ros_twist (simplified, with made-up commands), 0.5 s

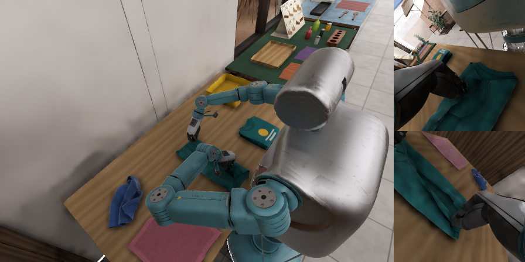R 559 -46 841, -1 0 -100, 0 100 0, 0, tips 14 40 125, 21 46 124, 6 50 127. L 311 6 856, 0 0 -100, 33 95 0, 0, tips 15 -39 125, 21 -51 126, 5 -49 126. Base. Camera 57 464 1719, 45 -48 -75, -78 -62 -7

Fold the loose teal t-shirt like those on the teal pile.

right_twist: {linear: {x: 0.000, y: 0.003, z: -0.009}, angular: {x: 0.00, y: 0.00, z: 0.00}}
right_gripper: {position: 0.000}
right_thumb: {thumb_x: 0.000, thumb_y: 0.000, thumb_z: 0.000}
right_index: {index_x: 0.000, index_y: 0.000, index_z: 0.000}
right_middle: {middle_x: 0.000, middle_y: 0.000, middle_z: 0.000}
left_twist: {linear: {x: 0.000, y: 0.012, z: -0.026}, angular: {x: 0.00, y: 0.00, z: -0.04}}
left_gripper: {position: 0.000}
left_thumb: {thumb_x: 0.000, thumb_y: 0.000, thumb_z: 0.000}
left_index: {index_x: 0.000, index_y: 0.000, index_z: 0.000}
left_middle: {middle_x: 0.000, middle_y: 0.000, middle_z: 0.000}
cmd_vel: {linear: {x: 0.000, y: 0.000}, angular: {z: 0.000}}
